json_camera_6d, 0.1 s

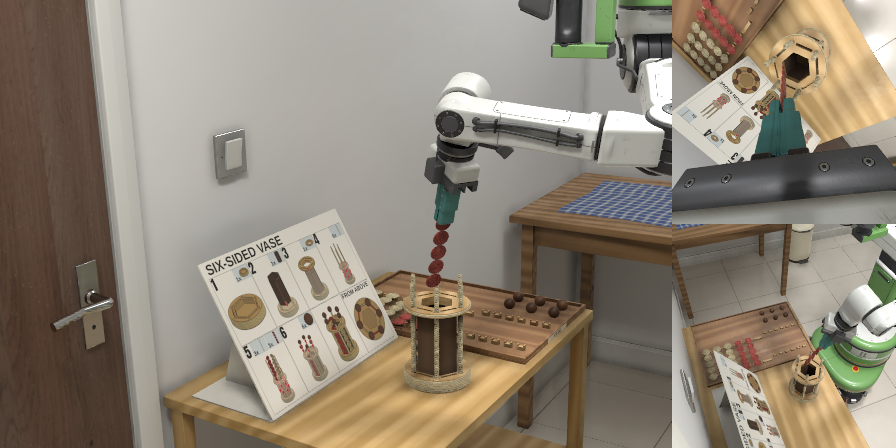R 191 -15 1611, -9 84 54, 39 53 -76, 3. Base. Camera 774, -3 -96 -28
{"arm": {"position": [0.191, -0.015, 1.611], "rotation": [0.918, -0.144, 0.368, 0.386, 0.528, -0.756], "gripper": 0.003}, "base": [0.000, 0.000, 0.000]}

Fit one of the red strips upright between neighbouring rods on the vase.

{"arm": {"position": [0.180, -0.024, 1.636], "rotation": [0.918, -0.141, 0.369, 0.395, 0.387, -0.833], "gripper": 0.003}, "base": [0.000, 0.000, 0.000]}
